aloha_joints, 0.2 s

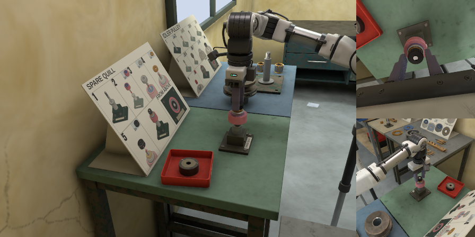R joints 36 102 -75 105 106 -100 -85, 683 149 144, 0 0 -100, -39 -92 0, 39. Torso joints 585. Camera 820 976 545, 4 -88 -47, -100 -2 -6
[0.625, 1.788, -1.316, 1.833, 1.849, -1.751, -1.479, 0.36, 0.585]

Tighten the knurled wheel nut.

[0.628, 1.794, -1.322, 1.835, 1.854, -1.742, -1.968, 0.36, 0.585]
